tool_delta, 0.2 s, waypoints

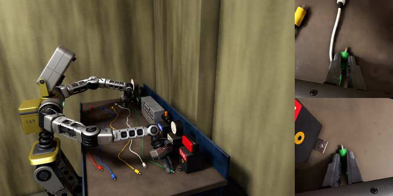R 82 684 897, 38 87 -32, -64 0 -76, 12. L -221 685 1779, -26 91 34, 80 0 60, 12. Base. Camera 699, -1 33 94, 100 4 0

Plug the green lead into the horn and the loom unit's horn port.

R501499496500500500488 L500500499500500500488 B500500500
